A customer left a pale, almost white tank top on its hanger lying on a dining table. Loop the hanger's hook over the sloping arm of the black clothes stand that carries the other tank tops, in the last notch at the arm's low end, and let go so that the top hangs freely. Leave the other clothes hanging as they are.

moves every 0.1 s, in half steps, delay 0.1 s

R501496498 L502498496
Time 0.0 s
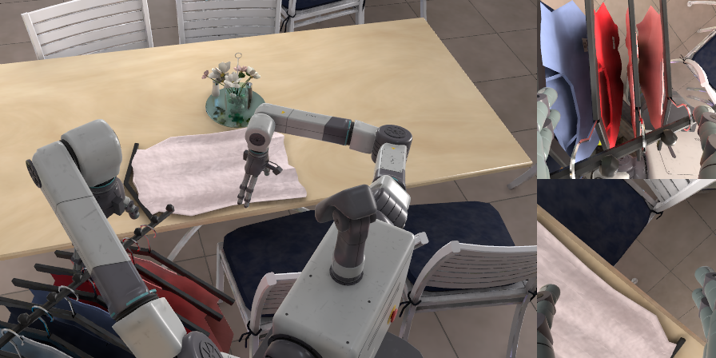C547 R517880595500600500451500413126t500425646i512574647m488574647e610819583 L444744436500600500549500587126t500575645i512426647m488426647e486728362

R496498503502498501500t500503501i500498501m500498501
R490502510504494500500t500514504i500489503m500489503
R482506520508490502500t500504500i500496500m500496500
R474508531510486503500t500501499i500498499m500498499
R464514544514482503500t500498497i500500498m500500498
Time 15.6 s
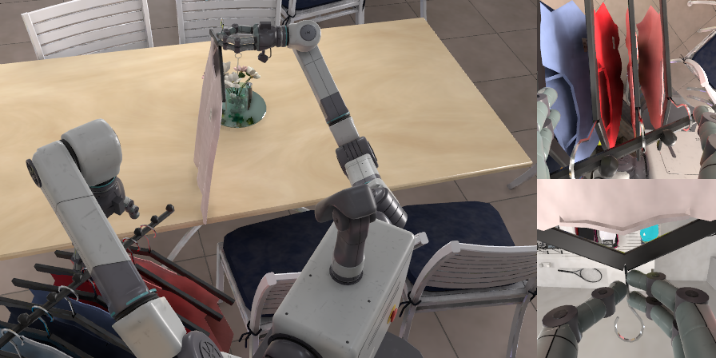C547 R487769632401501489511500401000t500492645i512508646m488508646e587831582 L444744436500600500549500587126t500575645i512426647m488426647e486728362

R482486454502486501500
R478492445500482500500
R473494433500480500500
R469494424500478500500t500507497e464510492
R465496417500474500500
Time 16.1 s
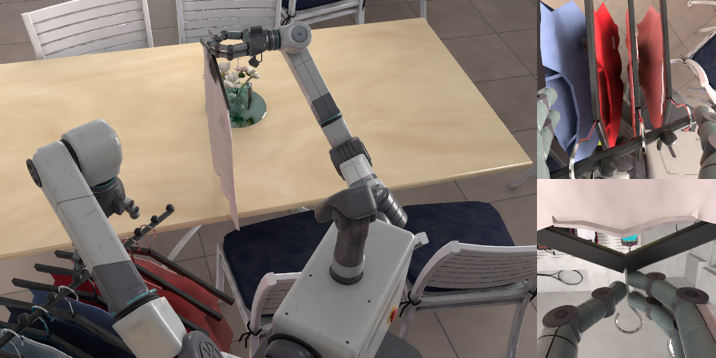C547 R481767618404500473527500404000t500492645i512508646m488508646e583831582 L444744436500600500549500587126t500575645i512426647m488426647e486728362

R461498413500472500500
R462496411500472500500
R461496408500470500500
R462496407499470502500
R462498407500470500500
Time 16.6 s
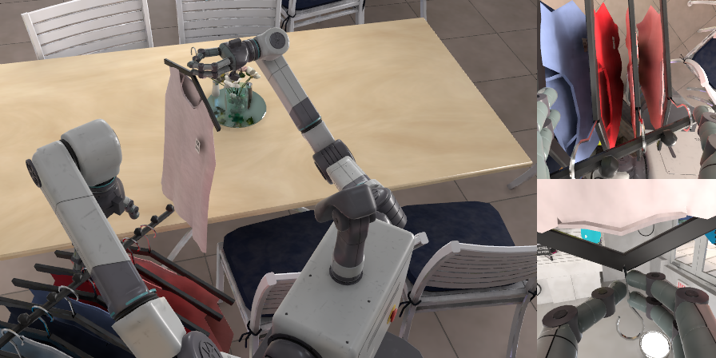C547 R470768594414500449551500414000t500492645i512508646m488508646e572833579 L444744436500600500549500587126t500575645i512426647m488426647e486728362

R464498407500472500500e444502481
R464498407500472500500e441502479
R464498407500472500500e443500478
R464500403502470501500e443496476
R467498402502470501500e443496471
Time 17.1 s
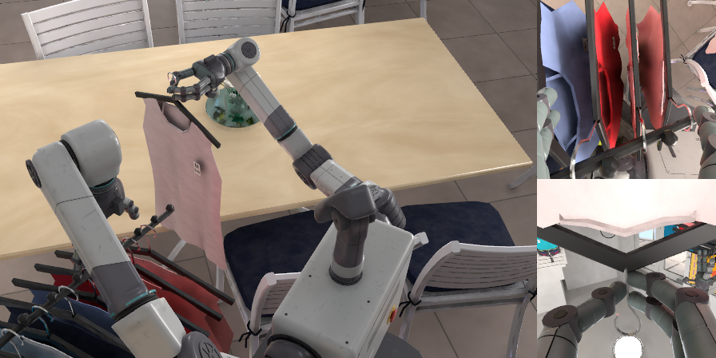C547 R459768569431500428572500431000t500492645i512508646m488507646e557833575 L444744436500600500549500587126t500575645i512426647m488426647e486728362

R471498402500470500500
R474500406500472500500
R475500407500474500500
R481500414500476500500
R484500421500476500500
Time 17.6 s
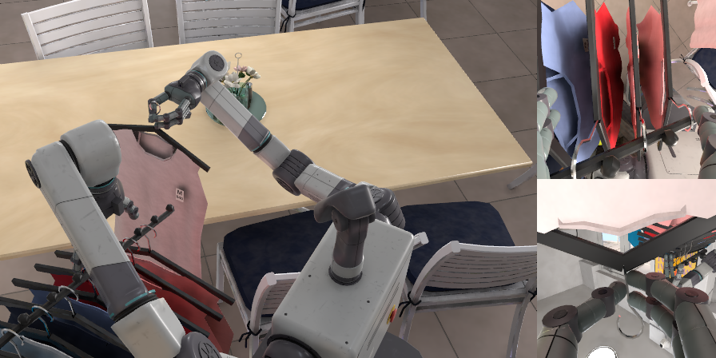C547 R451769543453500412588500453000t500492645i512507646m488508646e543833567 L444744436500600500549500587126t500575645i512426647m488426647e486728362

R488500430500480500500
R490500442500484500500
R496500452500486500500
R499500465500490500500
R499498477500494500500
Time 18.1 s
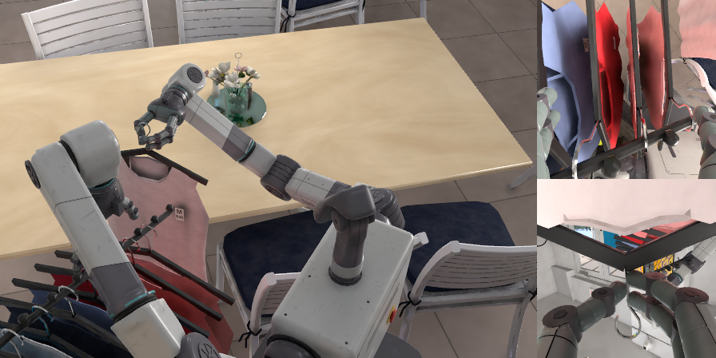C547 R448770527468500405595500468000t500492645i512508646m488507646e535831561 L444744435500600500549500587126t500575645i512426647m488426647e486728362

R501496485500496500500
R502498492
R502498496
hold
hold
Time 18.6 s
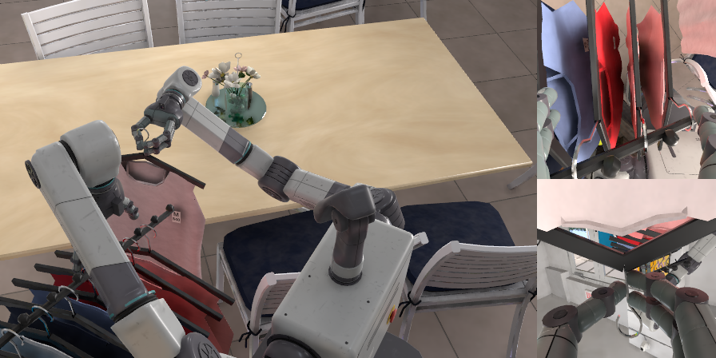C547 R447770524470500404596500470000t500492645i512507646m488507646e533831559 L444744435500600500549500587126t500575645i512426647m488426647e486728362

hold
hold
hold
R504498500e495502493
R506498501
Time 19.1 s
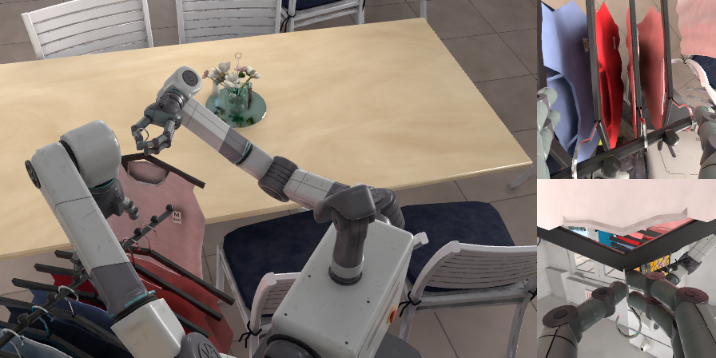C547 R448770524470500404596500470000t500492645i512507646m488507646e533831559 L444744435500600500549500587126t500575645i512426647m488426647e486728362

hold
hold
hold
hold
R504498497
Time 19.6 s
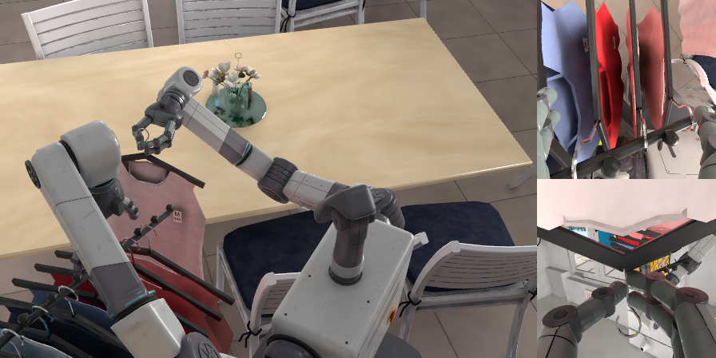C547 R448770524470500404596500470000t500492645i512507646m488507646e533832559 L444744435500600500549500587126t500575645i512426647m488426647e486728362

R507498492
R510498490
R516500484499502502500
R520502477499504502500
R524504468500504500500
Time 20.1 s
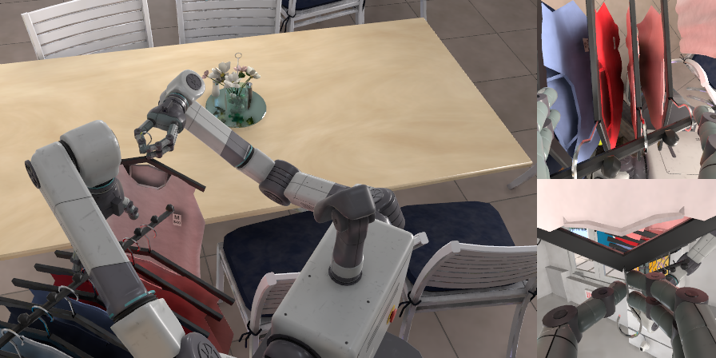C547 R450771521469500405595500469000t500492645i512507646m488507646e534834558 L444744435500600500549500587126t500575645i512426647m488426647e486728362

R530506462500504500500
R535510453500506500500
R539510446500508500500
R544510440500508500500
R546512436500506500500
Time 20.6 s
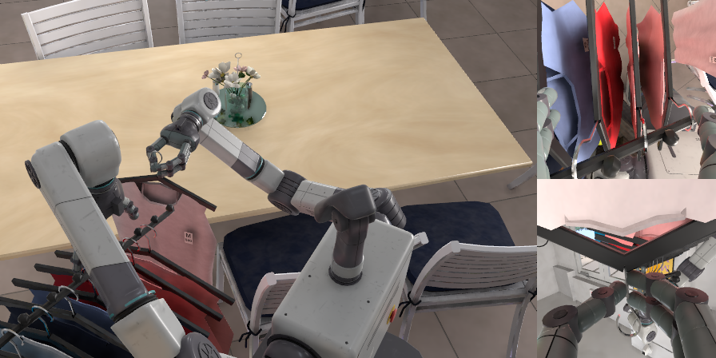C547 R458774508463500407593500463000t500492645i512507646m488507646e540843558 L444744435500600500549500587126t500575645i512426647m488426647e486728362

R546514436500508500500e527538488
R546512436500508500500
R542508436499506502500
R535506439500504500500
R525502445500502500500
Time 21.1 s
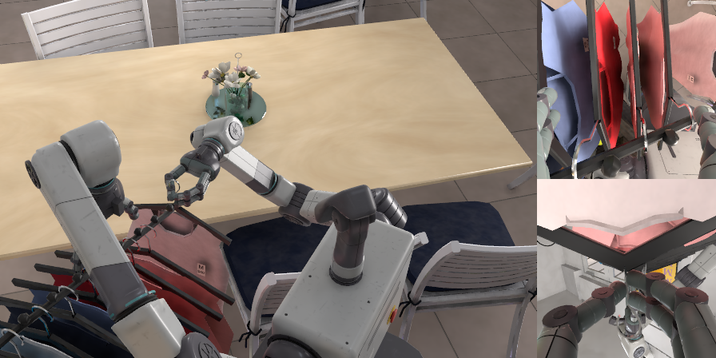C547 R469778491457500410590500457000t500492645i512507646m488507646e548852555 L444744435500600500549500587126t500575645i512426647m488426647e486728362

R518498450
R511496458
R509496466
R507494479
R506496485
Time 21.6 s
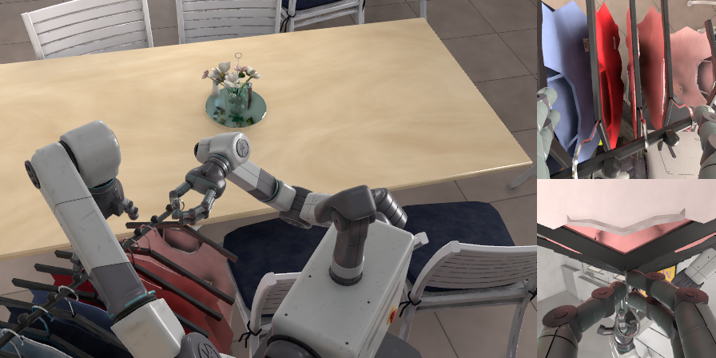C547 R472778479456500410590500456000t500492645i512507646m488507646e548854554 L444744435500600500549500587126t500575645i512426647m488426647e486728362

hold
R504496497
hold
hold
hold
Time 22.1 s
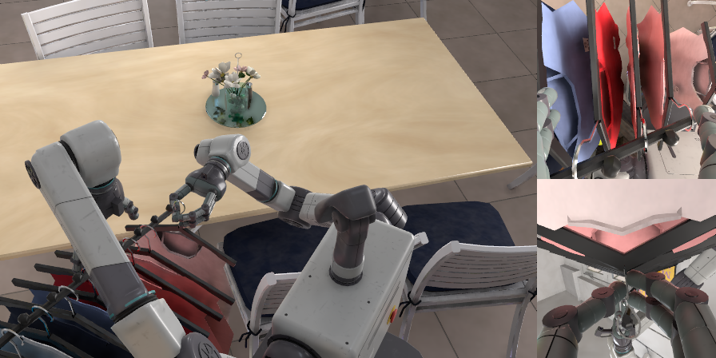C547 R472778478457500410590500457000t500492645i512507646m488507646e547854553 L444744435500600500549500587126t500575645i512426647m488426647e486728362

R501492498
R498486495500502500500
R496482491
R495480488
R492482485
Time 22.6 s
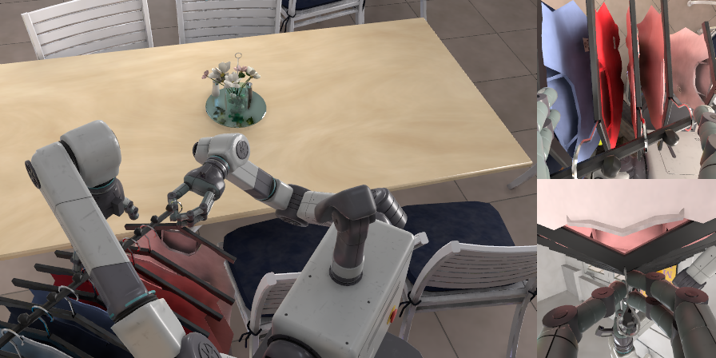C547 R471775477456500410590500456000t500492645i512507646m488507646e545852554 L444744435500600500549500587126t500575645i512426647m488426647e486728362

R493486483
R494486481e479494489
R495486479
R495486479
R495488479
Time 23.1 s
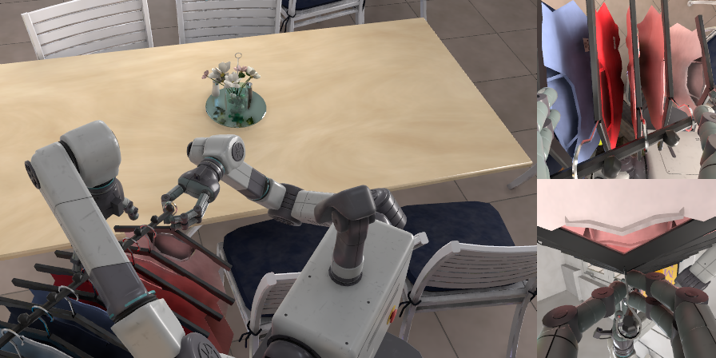C547 R468772472456500410590500456000t500492645i512507646m488507646e540849552 L444744435500600500549500587126t500575645i512426647m488426647e486728362

R495490479
R497492480
R497496485
R500502488
R501506494
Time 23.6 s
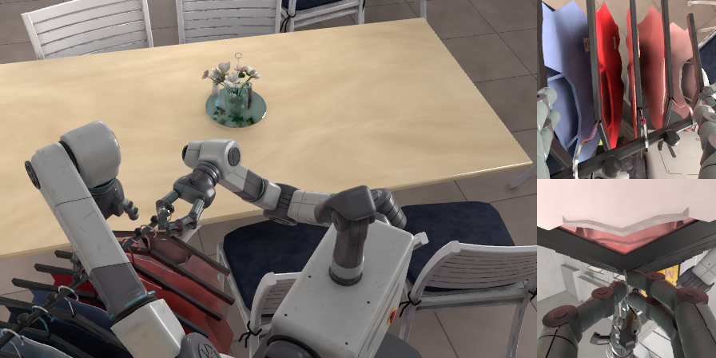C547 R466771466456500410590500456000t500492645i512507646m488507646e536847550 L444744435500600500549500587126t500575645i512426647m488426647e486728362

R502506496
R504502497
R503500499
hold
hold
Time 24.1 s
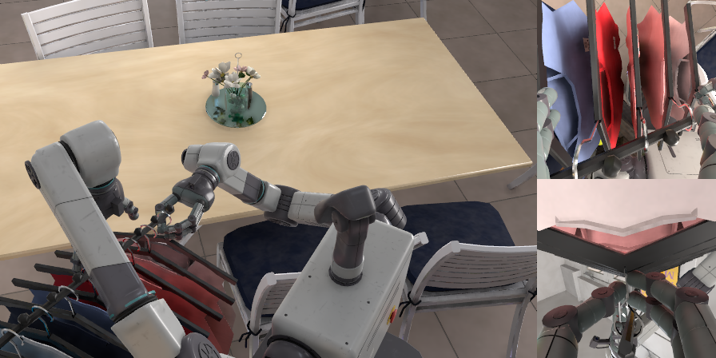C547 R466772465456500410590500456000t500492645i512508646m488507646e537848550 L444744435500600500549500587126t500575645i512426647m488426647e486728362

Rt500505498i500494497m500496498
Rt500502499i500498499m500499499
Rt500499500i500501500m500501500
Rt500499500i500501500m500501500
Rt500498500i500502500m500501500
